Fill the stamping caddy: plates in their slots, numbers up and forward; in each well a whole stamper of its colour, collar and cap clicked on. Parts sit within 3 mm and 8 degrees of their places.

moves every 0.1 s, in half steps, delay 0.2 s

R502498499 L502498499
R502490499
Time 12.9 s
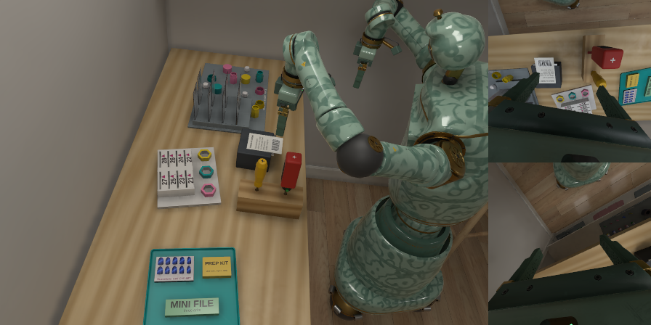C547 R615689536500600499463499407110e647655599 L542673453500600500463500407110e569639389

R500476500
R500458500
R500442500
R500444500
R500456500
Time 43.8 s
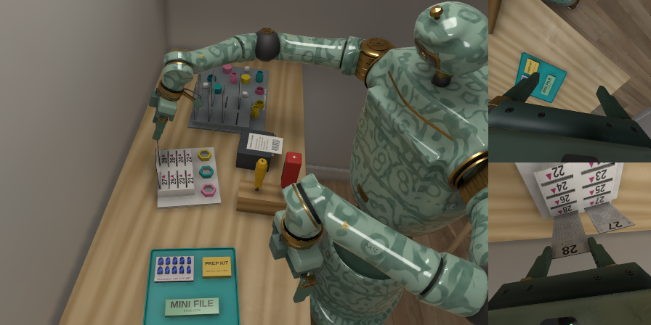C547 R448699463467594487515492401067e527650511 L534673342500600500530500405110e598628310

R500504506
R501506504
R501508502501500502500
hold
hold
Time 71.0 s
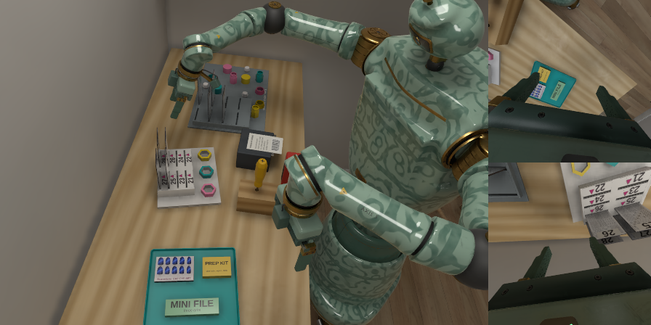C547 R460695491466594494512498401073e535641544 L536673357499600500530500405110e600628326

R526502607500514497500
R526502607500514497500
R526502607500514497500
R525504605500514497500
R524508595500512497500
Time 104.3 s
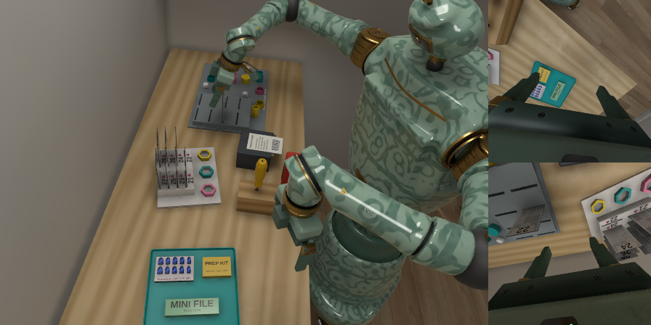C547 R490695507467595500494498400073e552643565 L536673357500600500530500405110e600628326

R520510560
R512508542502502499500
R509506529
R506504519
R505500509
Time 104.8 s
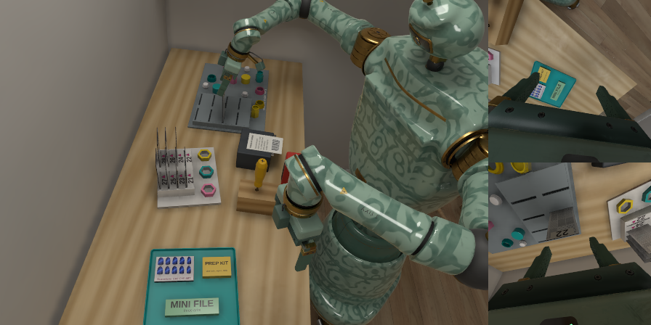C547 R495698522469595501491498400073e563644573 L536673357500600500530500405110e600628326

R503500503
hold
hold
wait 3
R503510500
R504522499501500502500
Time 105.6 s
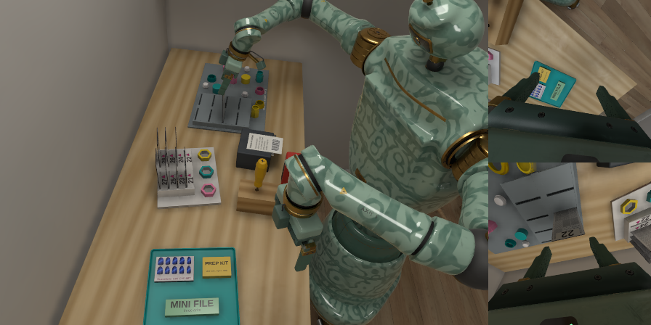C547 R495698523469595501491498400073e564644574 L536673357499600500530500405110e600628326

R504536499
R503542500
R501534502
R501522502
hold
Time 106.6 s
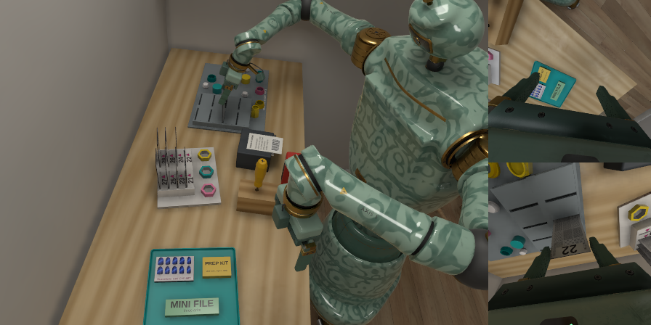C547 R495708523468595502491499400068e564646574 L536673357499600500530500405110e600628326

R503500500500500500490
R503500500500500500490
R500500500500500500490
hold
hold
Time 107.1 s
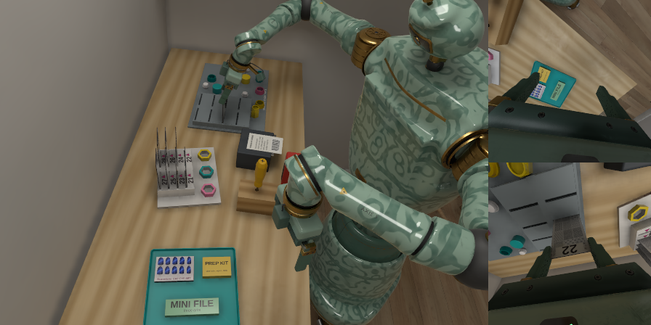C547 R495708523468595502491499400067e564646574 L536673357499600500530500405110e600628326

hold
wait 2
R500474500
R499448498
R493426495
R485416489500498500500
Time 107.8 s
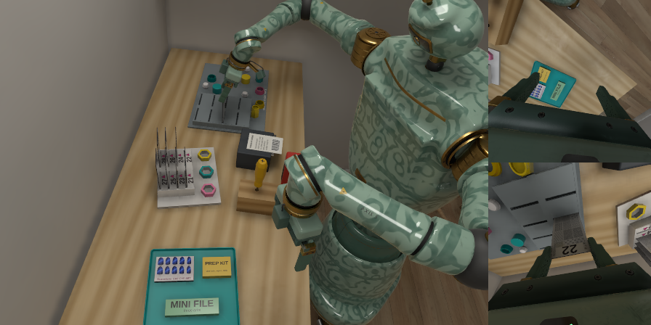C547 R495701523468595501491499400067e564645574 L536673357500600500530500405110e600628326

R479426476500496500500
R473442463498494501500
R467458444498492501500
R462472425497490503500
R459484409497488503500
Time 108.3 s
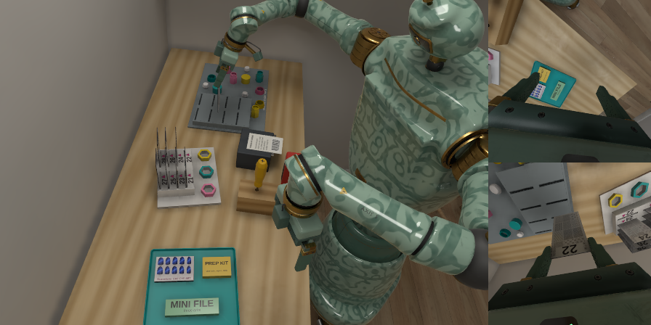C547 R489685514468595499496497400067e556642568 L536673357499600500530500405110e600628326

R456494400497488503500
R457502397495488504500
R457508397494488502500e447498429
R458514399496488501500
R461520402497490503500
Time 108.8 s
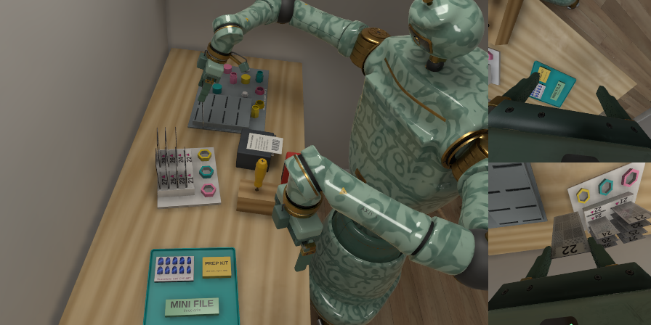C547 R477684487468594492507494400067e539640550 L536673357499600500530500405110e600628326

R466530418498492504500
R474536436497494503500
R485538461497496503500
R492536481
R498528494
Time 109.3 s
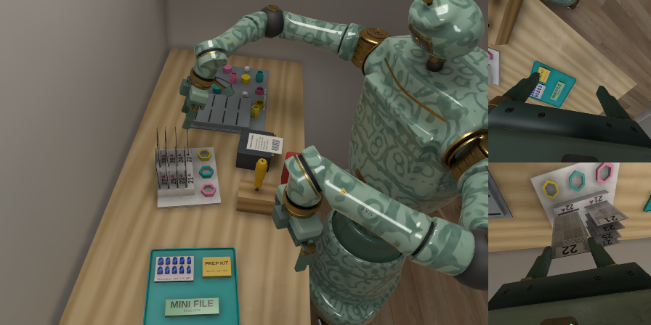C547 R469693467468594488514492401067e530644532 L536673357499600500530500405110e600628326

R501520502
R501508502
hold
hold
hold
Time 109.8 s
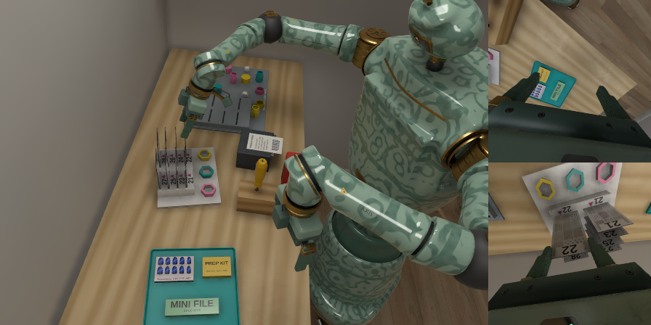C547 R469697466467594487514492401067e530646532 L536673357500600500530500405110e600628326

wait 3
R498502501
R494504500
R494506500
R497506500
R500504503
R500504506
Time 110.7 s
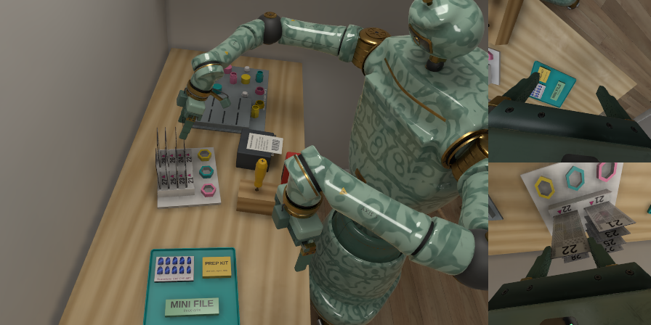C547 R467699466467594487514492401067e530647531 L536673357500600500530500405110e600628326

R500506503
R503506500503500500500
R502504499
hold
R501498502
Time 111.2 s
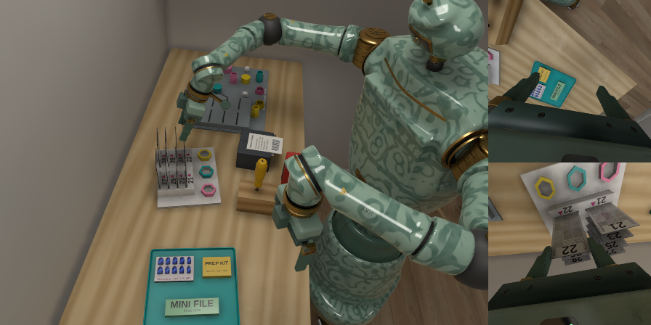C547 R467701466467594488514493401067e530648531 L536673357499600500530500405110e600628326

hold
R501500502
R502506496504500502500
R503514492508500503500
R503518492508500503500
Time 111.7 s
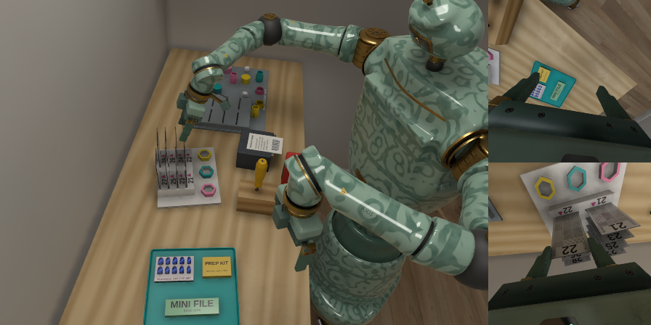C547 R468702466467594489514494401067e530648530 L536673357499600500530500405110e600628326

R503522495506500500500
R502518499
R502514499
hold
R503502500500500500510
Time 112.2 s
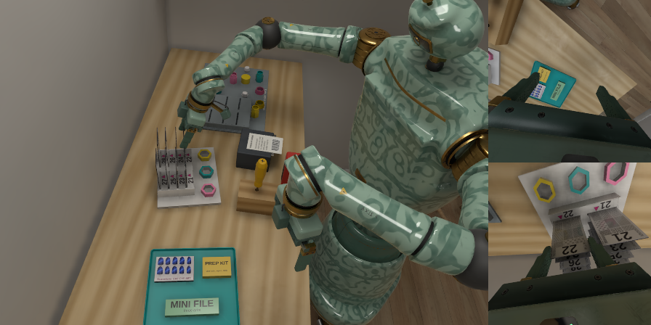C547 R468707464466594493514498401067e529650527 L536673357500600500530500405110e600628326

R501500502500500500506
hold
R500498500
hold
hold
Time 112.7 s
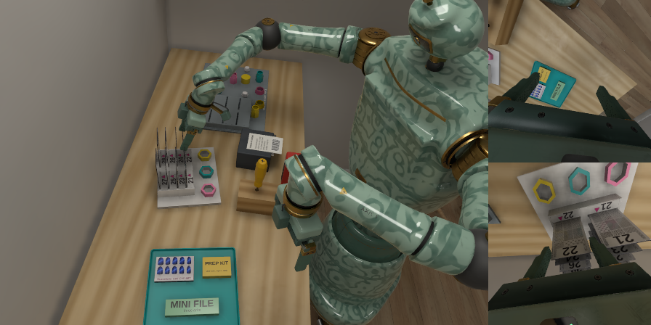C547 R468707464466594493514498401073e529650527 L536673357500600500530500405110e600628326

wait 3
R503478500
R501456502
R502450506
R505454512
R509464529499506498500
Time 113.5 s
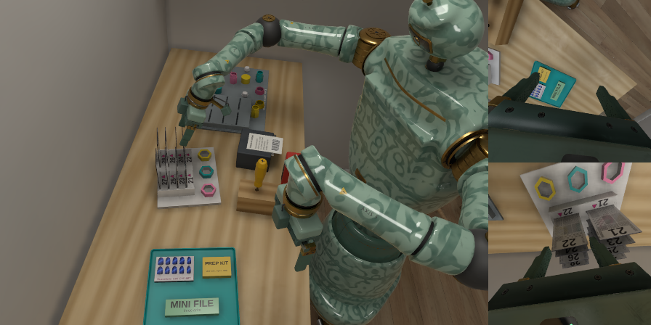C547 R468700465466594493514498401073e529646528 L536673357499600500530500405110e600628326

R515476548497510497500
R520490570497516497500
R527502587498524494500
R531512595496530493500
R532518596495534491500
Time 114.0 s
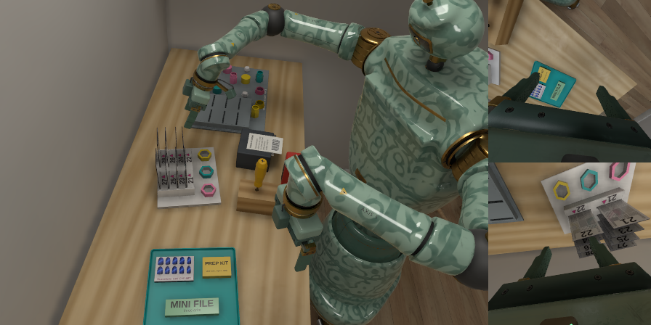C547 R473695483468595496499496400073e534643541 L536673357500600500530500405110e600628326

R530520593495534491500
R527520587495534491496
R528522582495536491500
R527522577495536491491
R525520576496534493500
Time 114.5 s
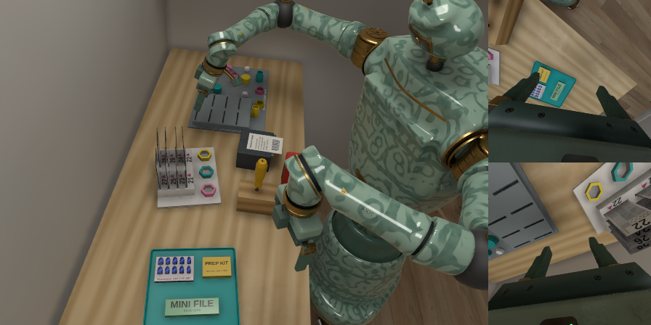C547 R481701507475597501466492406063e545645557 L536673357499600500530500405110e600628326

R524518574496534493493
R526518573495536491500
R526520573495536491493
R526520573495534491500
R524520571495534491494
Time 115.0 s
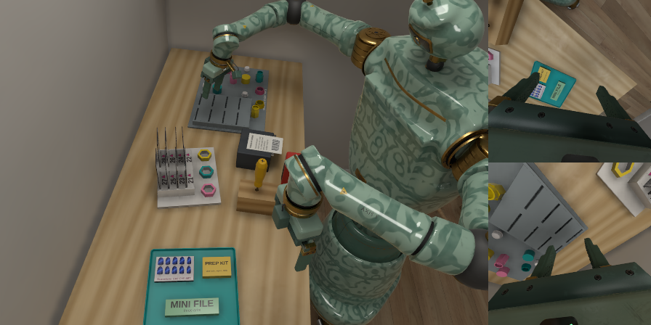C547 R487707527483599503436492424049e555647567 L536673357499600500530500405110e600628326

R524520574496534493500
R525520576496534493493
R525520576496534493500
R527520577495534491500
R529522583495536491500
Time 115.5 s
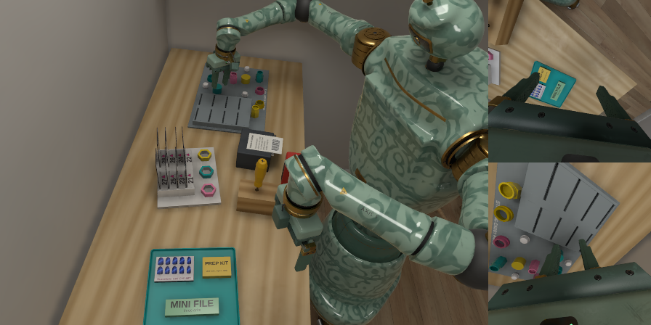C547 R494713548492600502414494449036e564647574 L536673357499600500530500405110e600628326

R530524587496536493500
R530526590496532493500
R530526593496530493500
R528522584498526494500
R523518570499518496500
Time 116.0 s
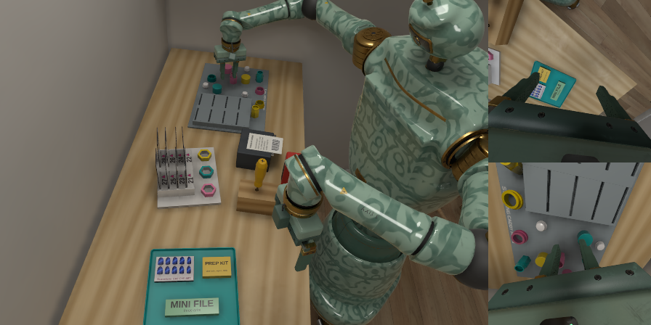C547 R502720573500600499402500478036e572647578 L536673357499600500530500405110e600628326

R517514551499510498500
R513510536500506500500
R508506525
R504504517
hold
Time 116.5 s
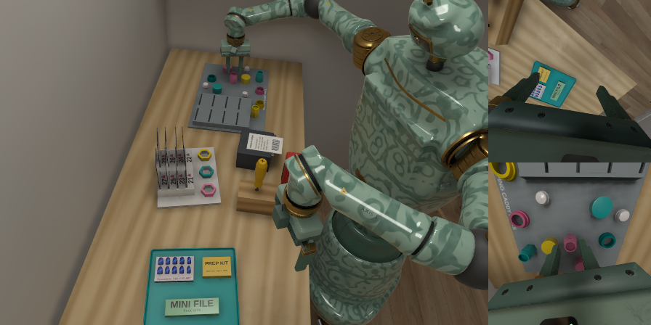C547 R505723583501600498401501486036e574647579 L536673357499600500530500405110e600628326

R501500502
hold
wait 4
R500506500500506500500
R497512500500512500500
R496518498500514500500
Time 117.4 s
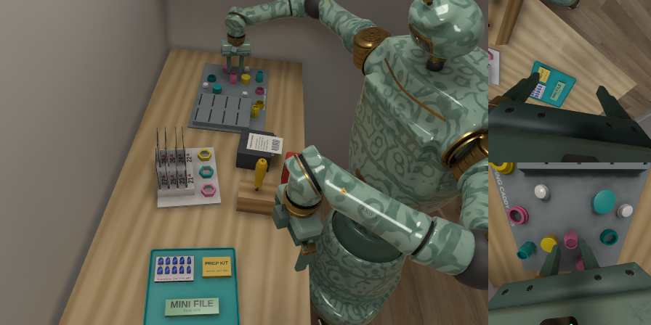C547 R505724584501600498401501487036e574647579 L536673357499600500530500405110e600628326

R497524500500514500500
R500528500
R500530500500502500500
R500518500
hold
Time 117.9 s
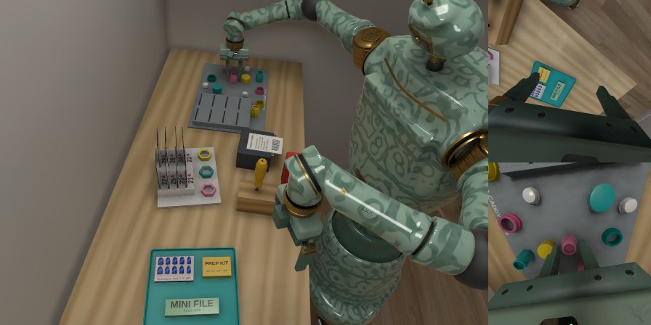C547 R505731584501600498400501496036e571649577 L536673357499600500530500405110e600628326

hold
R503500500500500500464
hold
hold
R500498500
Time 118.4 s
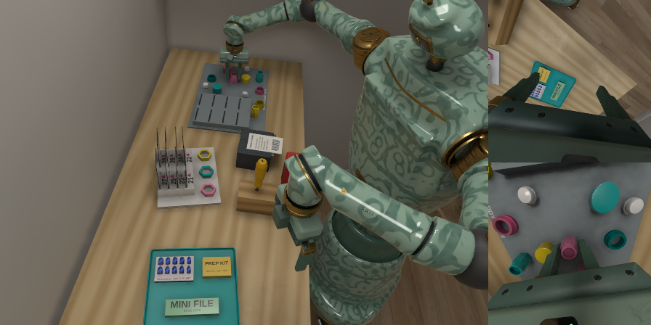C547 R505732584501600498400501496028e571649577 L536673357499600500530500405110e600628326

hold
hold
hold
R500476500
R500450500
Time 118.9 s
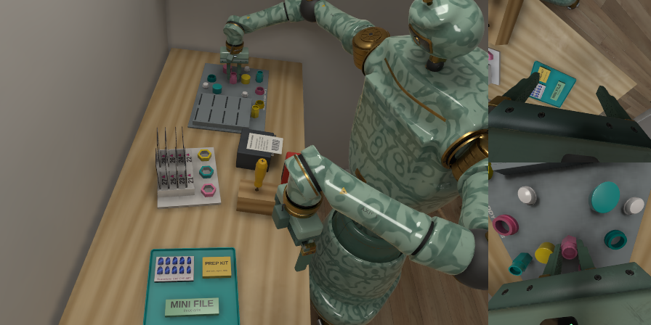C547 R505732584501600498400501496027e571649577 L536673357499600500530500405110e600628326

R502438499
R500440494
R497448479500498500500
R495456460500492500500
R494464434500486500500
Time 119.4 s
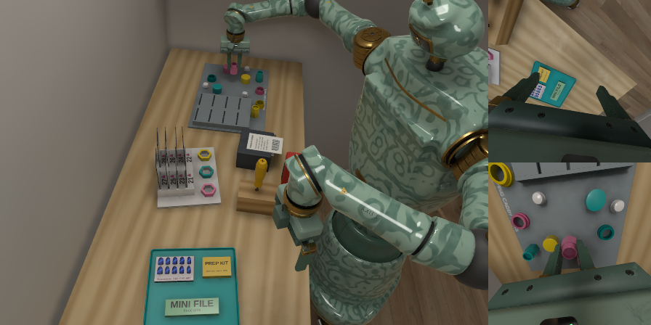C547 R504717582501600498400501495027e575646579 L536673357500600500530500405110e600628326

R492474412499480498500
R489482398499474498500
R488488394500470500500
R488492394498468501500
R490494393497466500500
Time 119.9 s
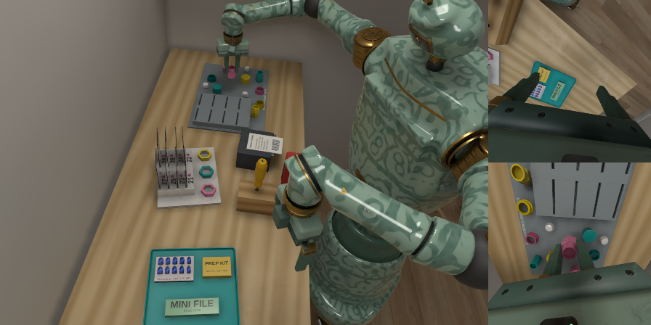C547 R502711558502600499403501475027e571646577 L536673357500600500530500405110e600628326

R489496396497464500500e455502475
R489498398498462501500
R489496401498462501500
R490498406500462500500
R489498407500464500500
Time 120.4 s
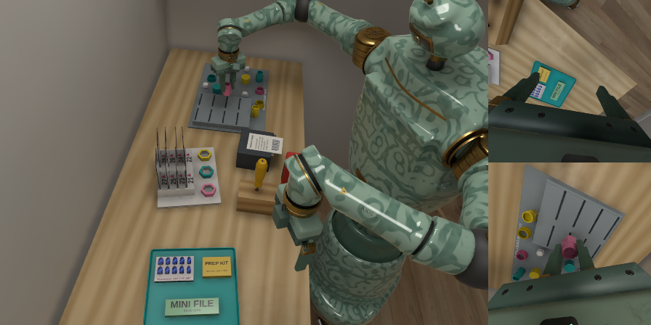C547 R499710530501600498418500443027e559648570 L536673357499600500530500405110e600628326

R491498407498464501500
R493498409498462501500
R491498410498462501500
R490500408500464500500
R489500407500464500500
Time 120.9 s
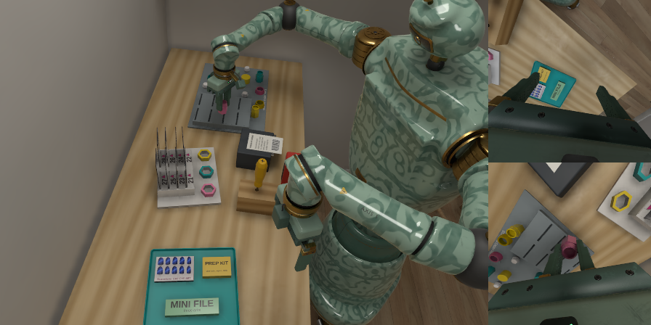C547 R496710502502600499446500416027e545650558 L536673357499600500530500405110e600628326

R490498406498462501500
R492498404498462501500
R489500401498464501500
R488504397498464501500
R491508394498464501500
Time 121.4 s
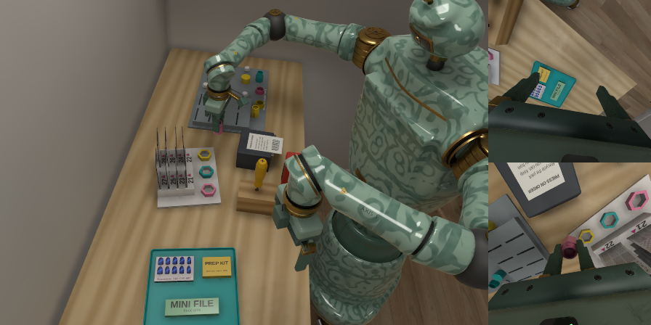C547 R493710477502600499475500403027e533650538 L536673357499600500530500405110e600628326

R491512394498466501500
R491516394498470501500
R492522399498474501500
R492532414500478503500
R494538431500484503500
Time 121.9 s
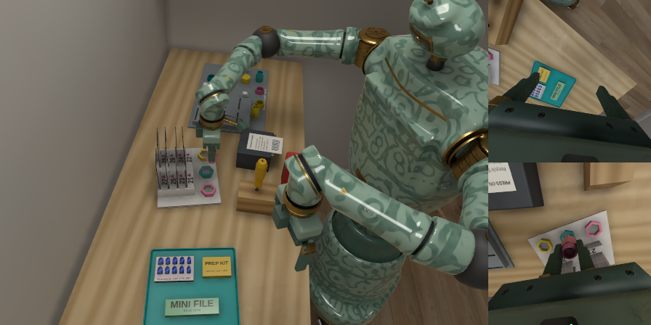C547 R491714448502600499506499400027e526652511 L536673357499600500530500405110e600628326

R498538457498490501500
R497534479
R499526493
R502516499
R501508502
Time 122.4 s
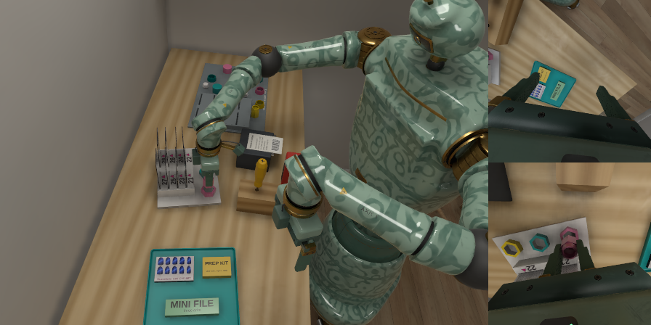C547 R490723437502600499515499401027e527657498 L536673357499600500530500405110e600628326

hold
hold
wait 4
R503508500
R504516502
R504514502498500501500
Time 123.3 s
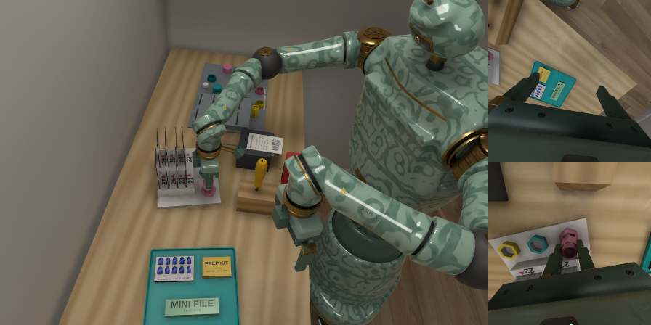C547 R490725437502600499514498401027e528658498 L536673357499600500530500405110e600628326

R501510502
R501514502
R503518500
R502514499
R502510499
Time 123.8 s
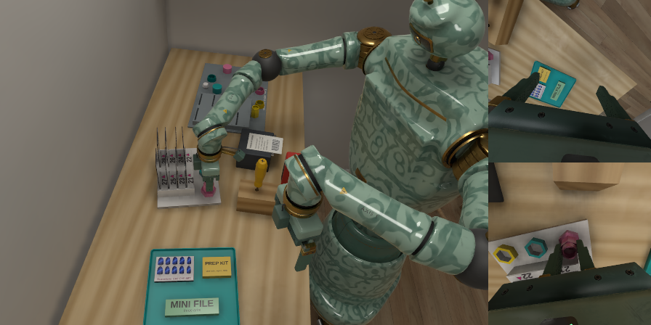C547 R490729437501600498514498401027e528660499 L536673357499600500530500405110e600628326

hold
hold
hold
hold
R502500499500500500512
hold
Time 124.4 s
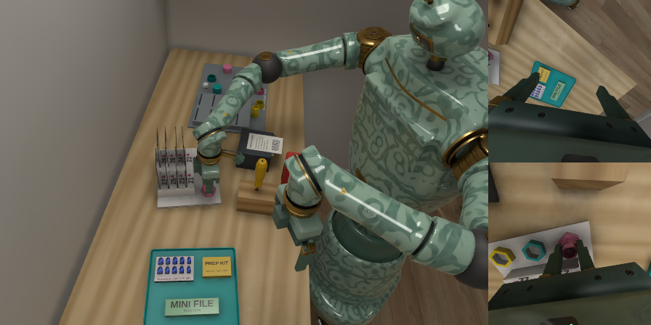C547 R490731437501600498514498401027e528661498 L536673357499600500530500405110e600628326

hold
R501498502
hold
hold
hold
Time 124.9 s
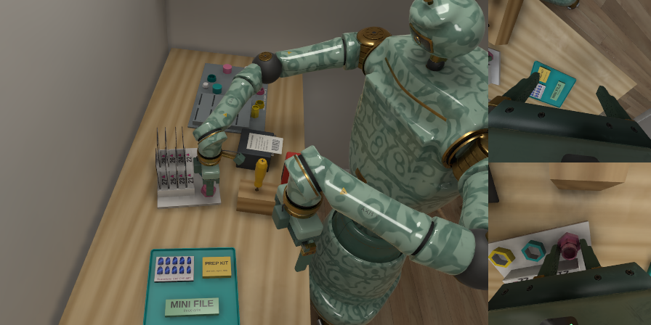C547 R490731437501600498514498401039e528661498 L536673357499600500530500405110e600628326

R500476500
R501456502
R502448509
R503452519500502500500
R506456537500504500500
R510462560500504500500
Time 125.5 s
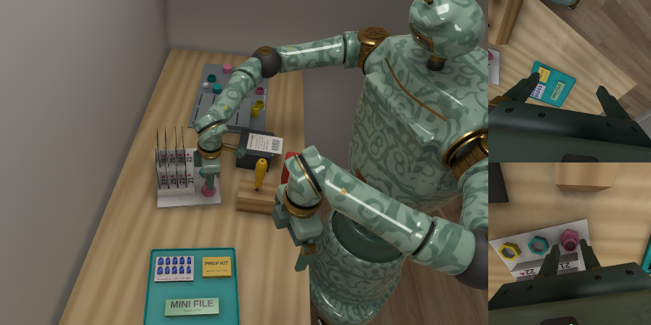C547 R490722438501600498514498401039e527655502 L536673357499600500530500405110e600628326

R516472583500506497500
R521480598500508497500e511494599
R525488603500510497500
R525494603500510497500
R525498603502512499500
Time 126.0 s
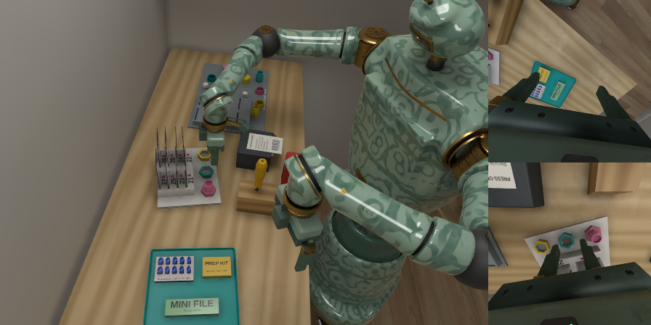C547 R494714459501600498508498400039e529651526 L536673357500600500530500405110e600628326

R526500604502512499497
R526500604500512497500
R526502604500514497500
R526502604500514500500
R525502603500514500496
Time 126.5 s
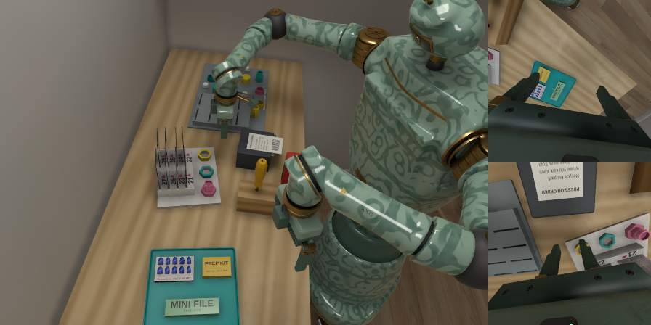C547 R500713487501600498497498400036e540650551 L536673357500600500530500405110e600628326

R525504603502512499500
R525508603502512499500
R525512603502514499500
R526516601500512497500
R525518600500512497500
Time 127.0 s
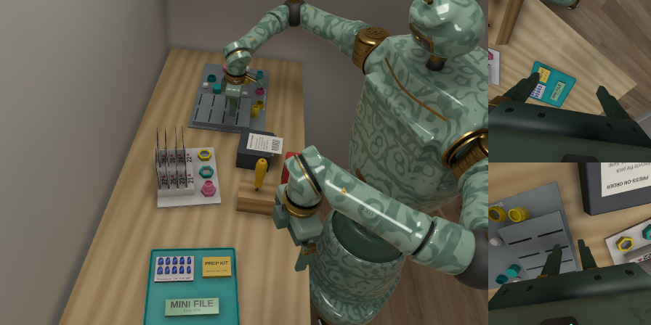C547 R507715516500600498485498401032e558648570 L536673357500600500530500405110e600628326

R525520600502512499497
R525522600500510500500
R525522597500508500500
R522520587503508500500
R519520574503506500500
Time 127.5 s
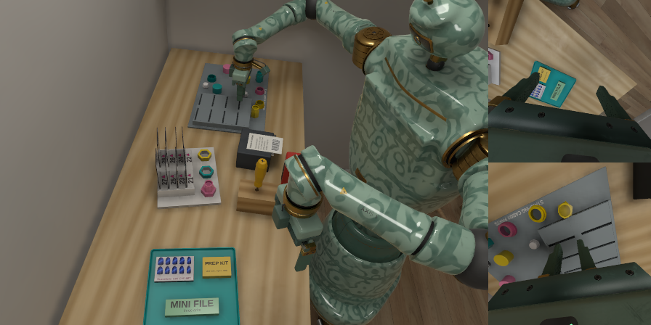C547 R513721543501600497474498403029e576646579 L536673357499600500530500405110e600628326

R514516554
R510510536
R507506526
R504506517
R502504509
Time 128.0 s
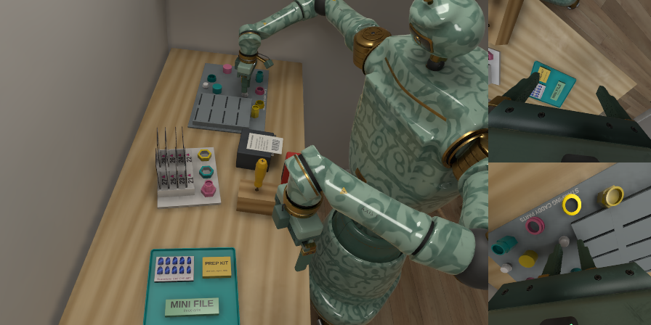C547 R517725559501600499471499404029e582644581 L536673357499600500530500405110e600628326

R503500503
hold
hold
hold
hold
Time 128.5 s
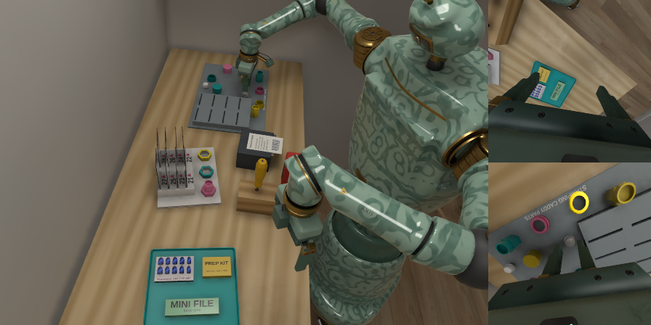C547 R518726561501600499471499404029e582644582 L536673357499600500530500405110e600628326

hold
R497514500499502498500
R496530501
R497534503
R498528501498500501500
R500516500
hold
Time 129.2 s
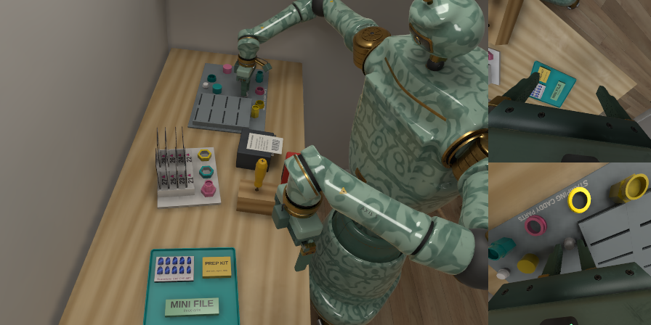C547 R517733561502600498470498405029e579646580 L536673357500600500530500405110e600628326

R502500499
R502500499500500500471
hold
hold
hold
hold
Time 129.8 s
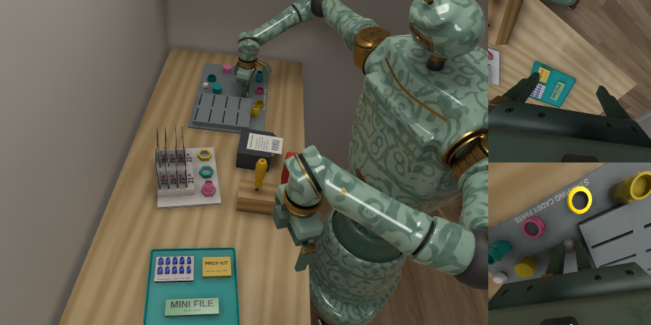C547 R517734561502600497470498405021e579646580 L536673357499600500530500405110e600628326

hold
R500476500
R500452500
R500442500
R499440496
R497446484
R493456467500498500500
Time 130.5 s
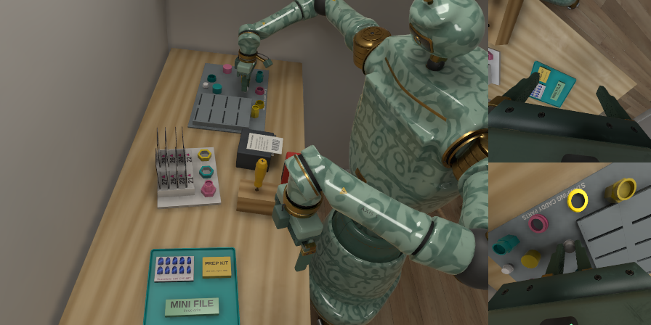C547 R516722561501600497470498405021e582644582 L536673357499600500530500405110e600628326

R487464442500496500500
R483470419500494500500
R480480406500492500500
R479486402500490500500
R479490399500490500500
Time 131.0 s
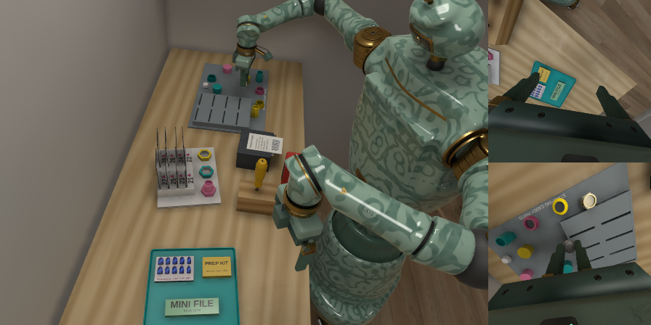C547 R513713543501600498475498403021e575645579 L536673357500600500530500405110e600628326

R478492398498490501500e433508465
R478494398498488501500
R478494400498488501500
R479498399500488500500
R479498399500488500500
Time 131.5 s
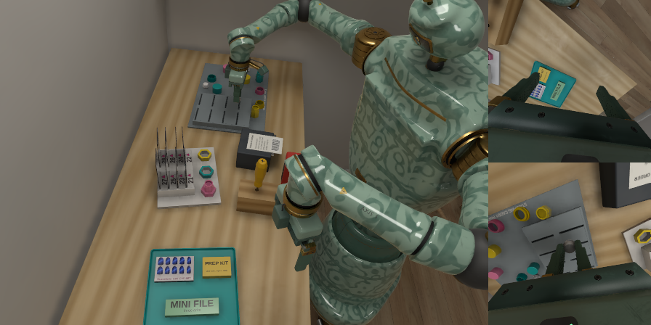C547 R507711518501600498484498401021e557648569 L536673357500600500530500405110e600628326

R476496399498486501500
R478496400498486501500
R479496399498488501500
R479498399500488503500
R478498398500488503500
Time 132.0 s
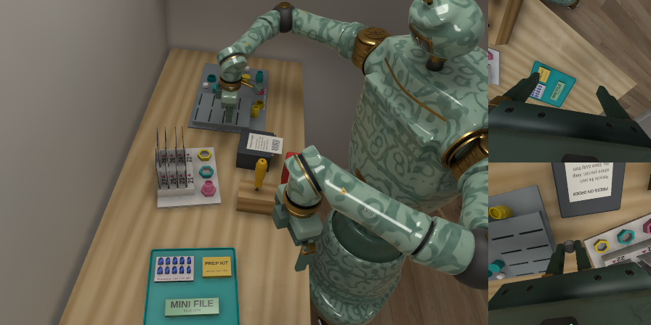C547 R501710490502600498496498400021e539650549 L536673357499600500530500405110e600628326

R476498399498488501500
R478500400498488501500
R478502400498490501500
R478508400500490503500
R479514405500492503500
